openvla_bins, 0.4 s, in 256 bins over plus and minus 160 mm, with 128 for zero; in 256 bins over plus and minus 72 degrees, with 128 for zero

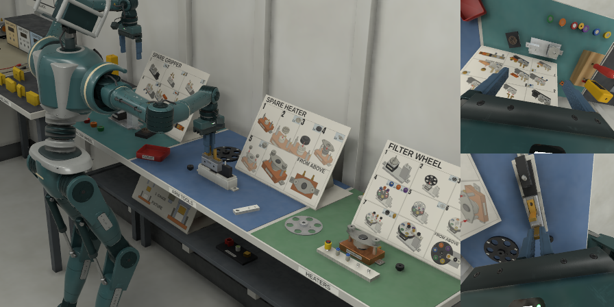R -76 -18 2634, 0 91 41, -76 26 -59, 11. L -412 -417 2996, -1 91 42, -64 -33 70, 110. Base. Camera 1193, 1 -91 -42

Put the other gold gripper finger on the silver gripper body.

130 127 125 128 128 128 0 128 128 128 128 128 128 255 128 128 128
